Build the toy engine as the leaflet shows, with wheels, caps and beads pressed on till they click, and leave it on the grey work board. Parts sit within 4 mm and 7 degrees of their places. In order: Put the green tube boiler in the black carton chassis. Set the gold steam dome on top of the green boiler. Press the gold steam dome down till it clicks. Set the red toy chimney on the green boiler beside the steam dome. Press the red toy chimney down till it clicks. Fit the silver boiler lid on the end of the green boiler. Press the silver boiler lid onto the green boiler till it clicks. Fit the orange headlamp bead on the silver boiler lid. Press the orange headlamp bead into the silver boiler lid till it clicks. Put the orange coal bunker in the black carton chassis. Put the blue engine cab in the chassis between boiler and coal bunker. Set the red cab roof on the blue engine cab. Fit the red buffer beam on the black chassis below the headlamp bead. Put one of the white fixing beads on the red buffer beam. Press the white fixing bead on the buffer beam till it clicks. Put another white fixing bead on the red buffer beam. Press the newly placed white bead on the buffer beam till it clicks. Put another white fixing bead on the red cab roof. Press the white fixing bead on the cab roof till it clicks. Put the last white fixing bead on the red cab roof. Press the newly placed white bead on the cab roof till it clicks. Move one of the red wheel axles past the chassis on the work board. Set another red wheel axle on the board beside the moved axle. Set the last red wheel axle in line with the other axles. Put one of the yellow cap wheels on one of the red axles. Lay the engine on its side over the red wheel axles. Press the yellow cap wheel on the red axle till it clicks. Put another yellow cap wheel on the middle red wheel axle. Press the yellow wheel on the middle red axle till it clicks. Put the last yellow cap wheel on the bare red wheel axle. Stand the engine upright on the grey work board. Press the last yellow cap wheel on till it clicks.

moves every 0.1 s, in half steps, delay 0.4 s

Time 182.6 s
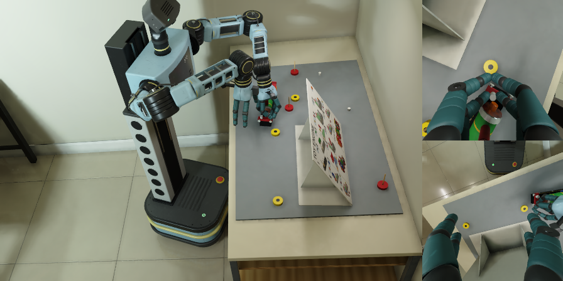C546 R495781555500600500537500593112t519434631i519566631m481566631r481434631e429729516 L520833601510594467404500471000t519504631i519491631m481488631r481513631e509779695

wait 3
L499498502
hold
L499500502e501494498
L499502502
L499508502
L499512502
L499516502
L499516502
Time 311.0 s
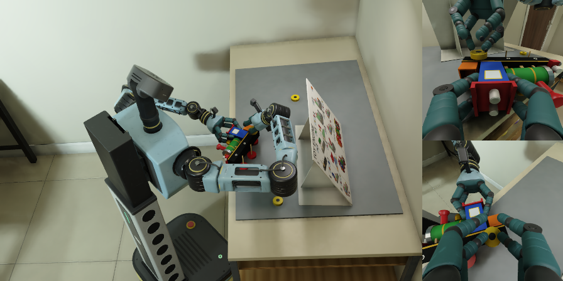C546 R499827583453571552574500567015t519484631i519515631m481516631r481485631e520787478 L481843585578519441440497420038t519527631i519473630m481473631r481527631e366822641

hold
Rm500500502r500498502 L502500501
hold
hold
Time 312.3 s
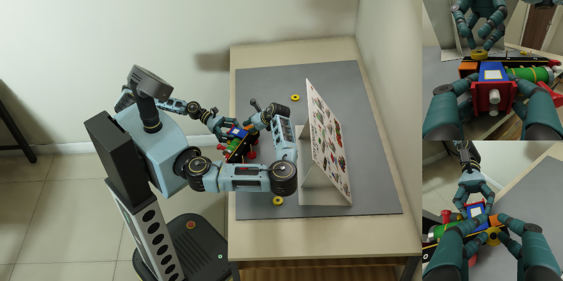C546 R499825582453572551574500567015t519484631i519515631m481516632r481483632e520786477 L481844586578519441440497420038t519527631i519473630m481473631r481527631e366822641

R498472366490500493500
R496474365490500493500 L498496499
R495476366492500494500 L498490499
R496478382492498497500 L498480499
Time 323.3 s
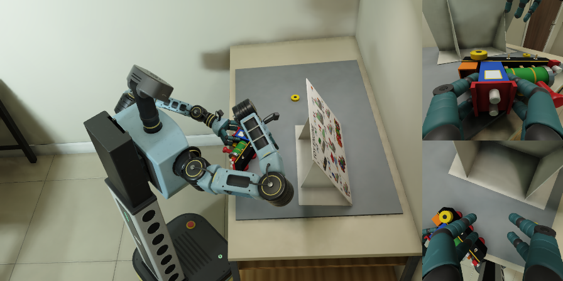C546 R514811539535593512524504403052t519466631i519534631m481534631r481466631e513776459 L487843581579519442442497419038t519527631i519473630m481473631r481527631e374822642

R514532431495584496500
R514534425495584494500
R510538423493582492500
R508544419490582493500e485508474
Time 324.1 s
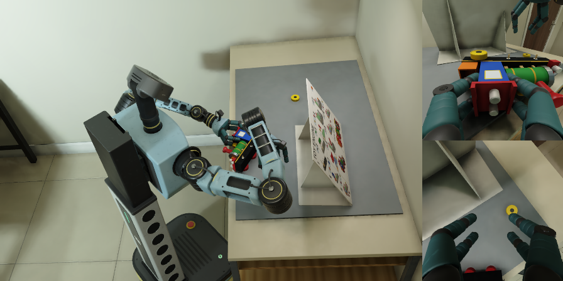C546 R520821518532592476435503424052t519466631i519534631m481534631r481466631e512780457 L487843581579519442442497419038t519527631i519473630m481473631r481527631e374822642

R490558447479560494500e504500508
R489548464482544494500e508498513
R491534478487530498500e509504512
R493518490e506500509
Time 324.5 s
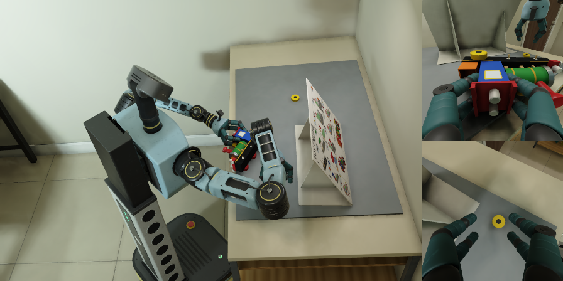C546 R520830505520588456409501459052t519466631i519534631m481534631r481466631e510780453 L487843581579519442442497419038t519527631i519473630m481473631r481527631e374822642

R496508495
R497502498498502499500
hold
hold
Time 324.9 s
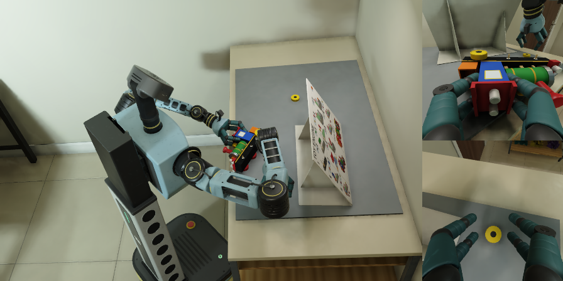C546 R519838499510582444402500483052t519466631i519534631m481534631r481466631e511780454 L487843581579519442442497419038t519527631i519473630m481473631r481527631e374822642

hold
hold
R497508500
R497520500502500501500
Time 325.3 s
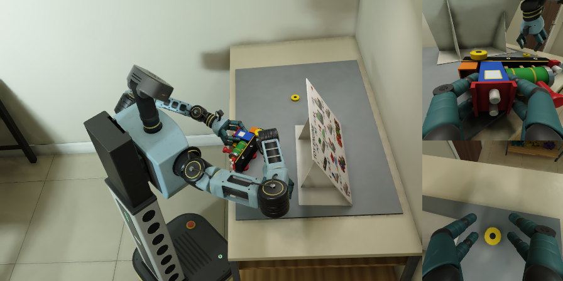C546 R519838498509582443401500484052t519466631i519534631m481534631r481466631e511780454 L487843581579519442442497419038t519527631i519473630m481473631r481527631e374822642

R496536499
R498544499t500506500i500494500m500494500r500506500
R498538499t500512500i500488500m500488500r500512500
R498528499t500512500i500488500m500488500r500512500
Ri500488500m500488500r500511500
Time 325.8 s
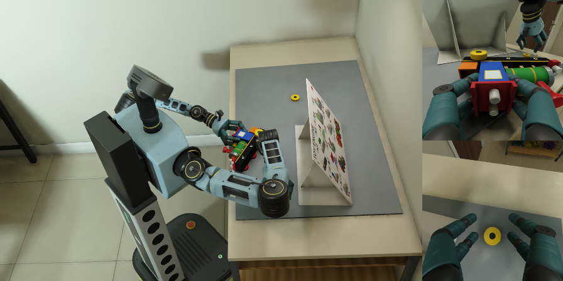C546 R518840498509582443401500484052t519466631i519534631m481534631r481466631e511780455 L487843581579519442442497419038t519527631i519473630m481473631r481527631e374822642

Rt500503499i500495499m500495499r500506499
Rt500504498i500493497m500491497r500510497
R498504499t500506497i500491496m500487495r500514495
Rt500505498r500514495
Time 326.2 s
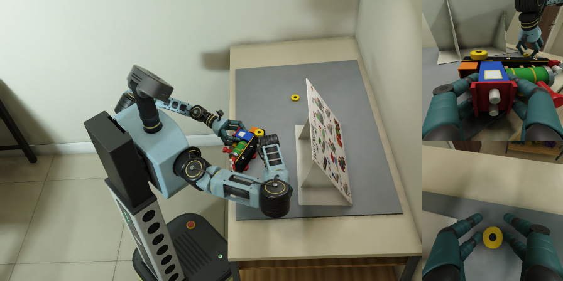C546 R518846498509582443401500484031t519477631i519525631m481525631r481475632e512782455 L487843581579519442442497419038t519527631i519473630m481473631r481527631e374822642

hold
hold
Rm500488497
hold
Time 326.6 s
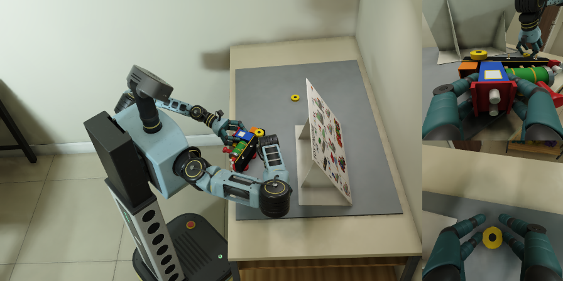C546 R518846498509582444401500484017t519482629i519516629m481524631r481475631e512782455 L487843581579519442442497419038t519527631i519473630m481473631r481527631e374822642

Ri500501500
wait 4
R497494500i500499500
R497484500500498500500
R498462506500494500500
R495440514500486500500
R490424537500472500500
R484416561500458500500e518450553
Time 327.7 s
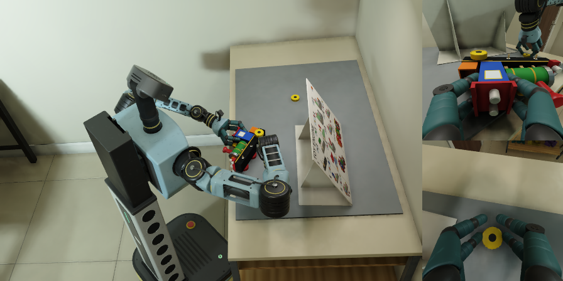C546 R518846498509582444401500484013t519484629i519513627m481524631r481475631e512782455 L487843581579519442442497419038t519527631i519473630m481473631r481527631e374822642

R480420590500446500500e523424582
R477428608498442499500e520410603
R474440621498440499500e511400618 L497498500
R471450628500438500500e495400626
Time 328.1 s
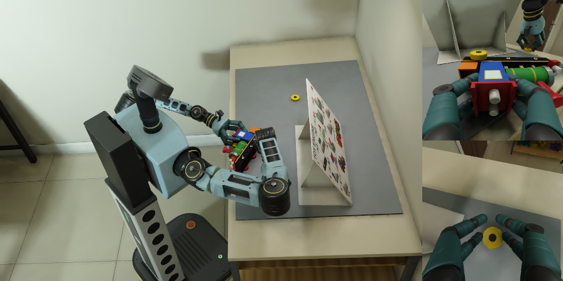C546 R518837502514582445403500475012t519484629i519512627m481524631r481475631e512780456 L487843581579519442442497419038t519527631i519473630m481473631r481527631e374822642

R472458631500436500500e484408621
R470468633502436501500e479432614
R472478631502434501500e481456606
R474492628502434501500
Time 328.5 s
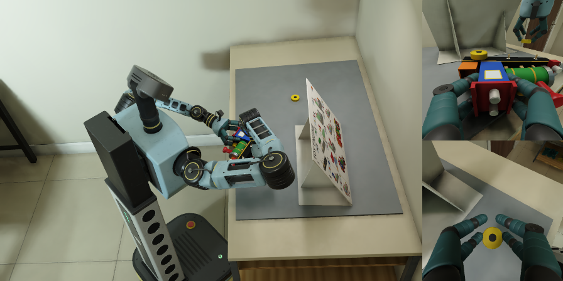C546 R515826519532582452416500445012t519484629i519512627m481524631r481475631e515767471 L487843581579519442442497419038t519527631i519473630m481473631r481527631e374822642

R477510610502438501500
R482524591502444501500
R487530560503458500500
R492528534503472500500
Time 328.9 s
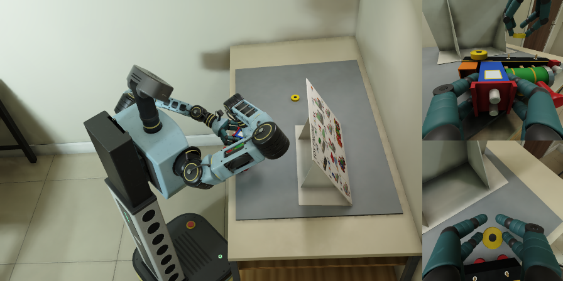C546 R510820541546582466441499419012t519484629i519512627m481524631r481475631e513754490 L487843581579519442442497419038t519527631i519473630m481473631r481527631e373822642

R495518514503484500500
hold
hold
hold
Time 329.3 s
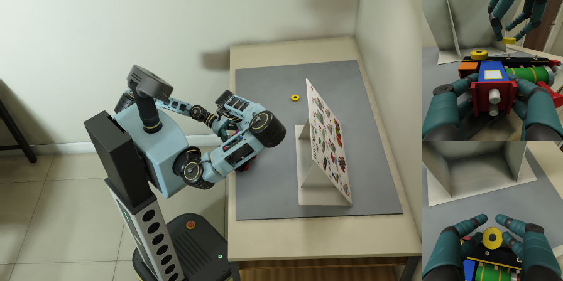C546 R508824556554582480467499406012t519484629i519512627m481524631r481475631e511754502 L487843581579519442442497419038t519527631i519473630m481473631r481527631e373822642

R500500500
hold
hold
hold
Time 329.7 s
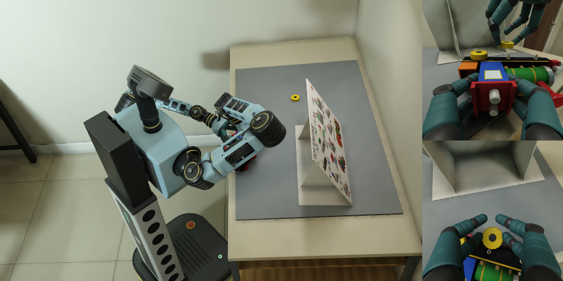C546 R507826557555582484472500404012t519484629i519512627m481524631r481475631e511754503 L487843581579519442442497419038t519527631i519473630m481473631r481527631e373822642

hold
hold
hold
R500500497
hold
hold
R500500497
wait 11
R490498503
R478498509
R465498516
R460500520
R465500516
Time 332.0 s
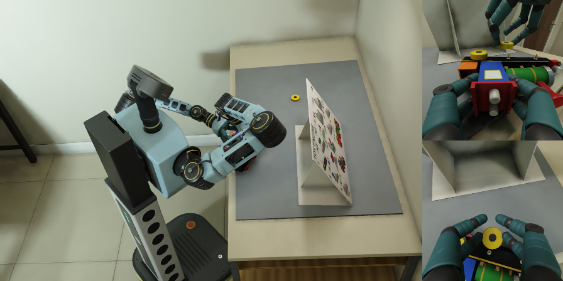C546 R508826557555582484472500404012t519484629i519512627m481524631r481475631e512755503 L487843581579519442442497419038t519527631i519473630m481473631r481527631e373822642

R474500511
R486502505
R494506501
R498512499
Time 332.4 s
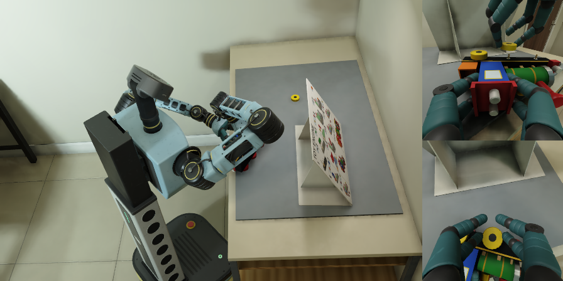C546 R503826560555582484472500404012t519484629i519512627m481524631r481475631e510754507 L487843581579519442442497419038t519527631i519473630m481473631r481527631e373822642

R498516499
R498518499
R498516499
hold
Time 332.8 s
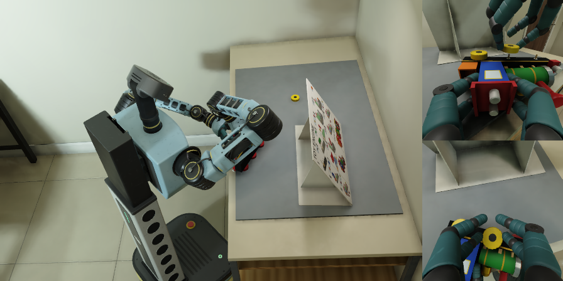C546 R500826561555582484472500404012t519484629i519512627m481524631r481475631e509754510 L487843581579519442442497419038t519527631i519473630m481473631r481527631e373822642

hold
hold
hold
hold
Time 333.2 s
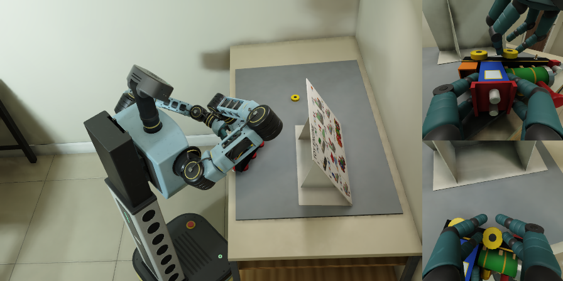C546 R500829561555582484471500404012t519484629i519512627m481524631r481475631e510755511 L487843581579519442442497419038t519527631i519473630m481473631r481527631e373822642

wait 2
Rt500499501i500502501m500489497r500512497
Rt500494502i500508503m500496499r500505499
Rt500488502i500515503m500503500r500498500
Rt500488502i500516503m500505501r500495501
Rm500505500r500495500
Rm500504500
Rm500502500r500498500
Ri500501500
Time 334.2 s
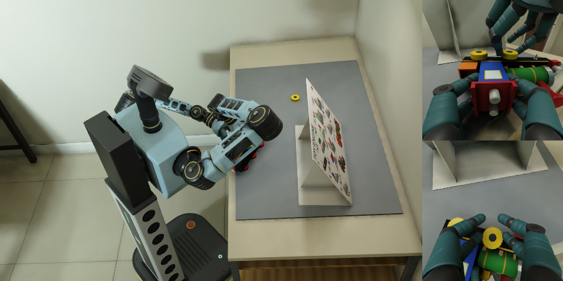C546 R500829561555582484472500404023t519479630i519518630m481525631r481475631e510756511 L487843581579519442442497419038t519527631i519473630m481473631r481527631e373822642

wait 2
R500494497
R498488496t500506500i500494500m500494500r500506500
R498482496t500513500i500488500m500488500r500512500
R496482495i500488500m500488500r500512500
Rt500504499i500494499m500494499r500506499
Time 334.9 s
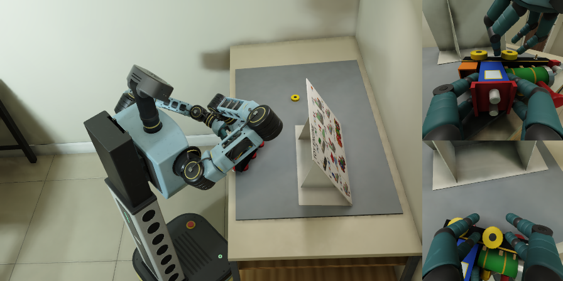C546 R500829561555582484472500404042t519471631i519530631m481530631r481470631e510756511 L487843581579519442442497419038t519527631i519473630m481473631r481527631e373822642

Rt500515494i500477491m500477491r500523491
Rt500506498i500492498m500493498r500507498
Rt500515494i500479491m500479491r500521491
Rt500494503i500508504m500508504r500493504
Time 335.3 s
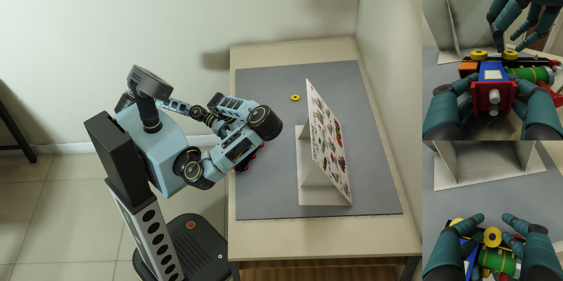C546 R500827561555582484472500404024t519481631i519521631m481521631r481478631e509755510 L487843581579519442442497419038t519527631i519473630m481473631r481527631e373822642

hold
hold
Rm500505502
hold
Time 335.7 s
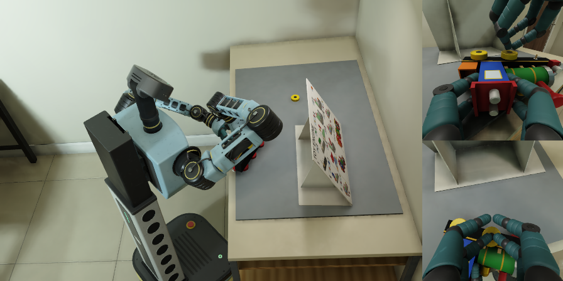C546 R500827560555582484472500404000t519491628i519507627m481508627r481492627e509755510 L487843581579519442442497419038t519527631i519473630m481473631r481527631e373822642

hold
R500504497r500499500
R500508497
R500516497
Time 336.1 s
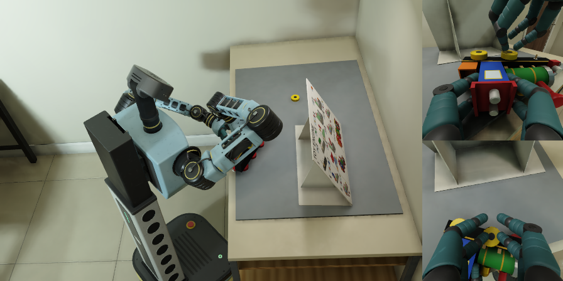C546 R500827560555582484472500404015t519484631i519516631m481516631r481485631e509755510 L487843581579519442442497419038t519527631i519473630m481473631r481527631e373822642

R501520498
R502524497499500502500
R502524497r500499501
R504524495
R504524495
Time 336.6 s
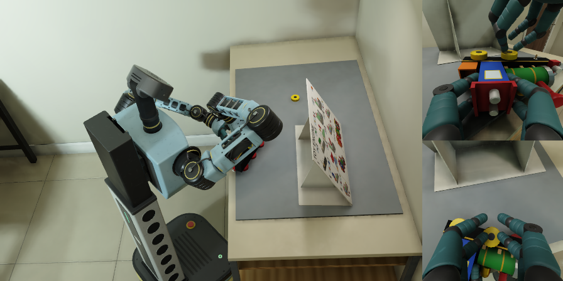C546 R500827560555582484471500404015t519484631i519516631m481516631r481485630e510755510 L487843581579519442442497419038t519527631i519473630m481473631r481527631e373822642

Rr500498503
hold
hold
R504516495
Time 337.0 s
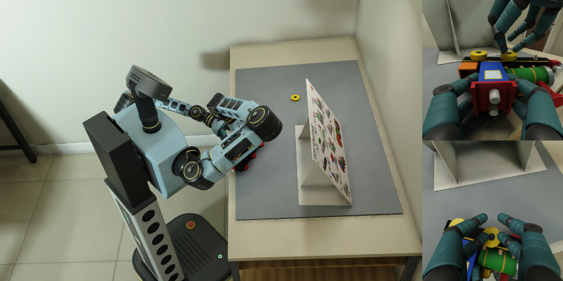C546 R500828561555582484471501404015t519484631i519516631m481516630r481485630e510755510 L486843581579519442442497419038t519527631i519473630m481473631r481527631e374822642

R504508495m500501502r500497504
R506492502497496498500e494490501
R512476511495488496500t500493500i500507500m500507501r500490503e491482498
R526468535496476492500t500482500i500518500m500522500r500475501
R538466559498464489500m500519499r500478499
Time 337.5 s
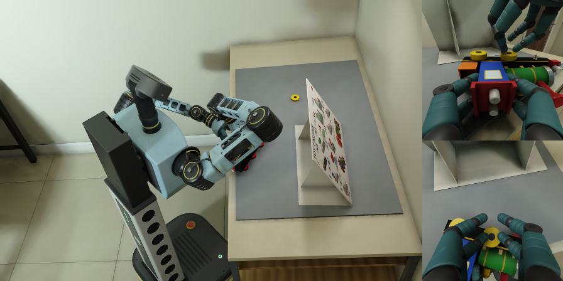C546 R500828561555582485471501404015t519484631i519516631m481516630r481485630e510756510 L487843581579519442442497419038t519527631i519473630m481473631r481527631e374822642

R552476584498456486500t500488500m500512499r500488498
R563490600499452484500r500498498
R571502608501452486500
R575508614501454486500
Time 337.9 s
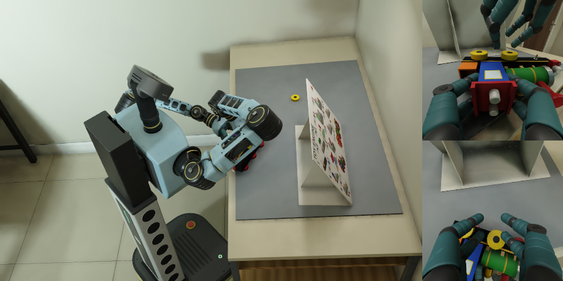C546 R503825564557581487479500402035t519474631i519525632m481527632r481472633e509754510 L487843581579519442442497419038t519527631i519473630m481473631r481527631e373822642

R576512615502454487500
R577514618504454485500e498526536
R578516619505454486500e498530536
R579518622508452486500
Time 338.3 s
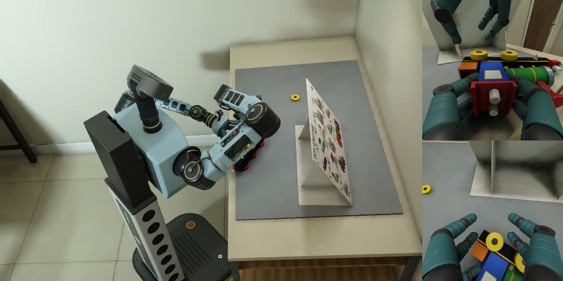C546 R513823580564577502504499400051t519466631i519534631m481534631r481466631e508754513 L487843581579519442442497419038t519527631i519473630m481473631r481527631e373822642

R579518622508452486500
R578520619508452486500
R578522616510454487500
R576524615510454487500
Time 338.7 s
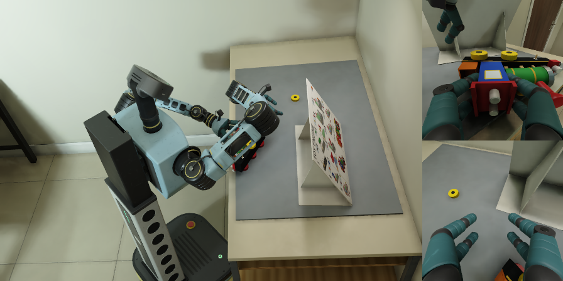C546 R526826600567572519528499404051t519466631i519534631m481534631r481466631e508759520 L487843581579519442442497419038t519527631i519473630m481473631r481527631e373822642

R576528612511452488500
R574530608511452488500
R565532594511452488500
R554532578512456491500
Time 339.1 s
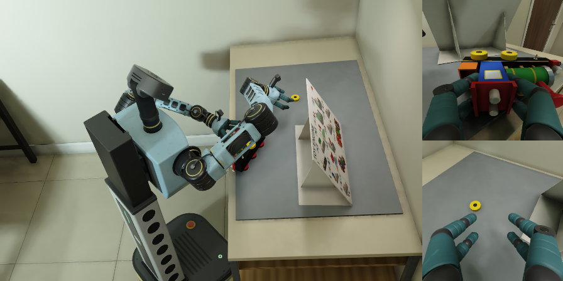C546 R538829621564567538551499414051t519466631i519534631m481534631r481466631e507767526 L487843581579519442442497419038t519527631i519473630m481473631r481527631e373822642

R538528553510466493500
R524520531509476494500
R512512511506486495500
hold
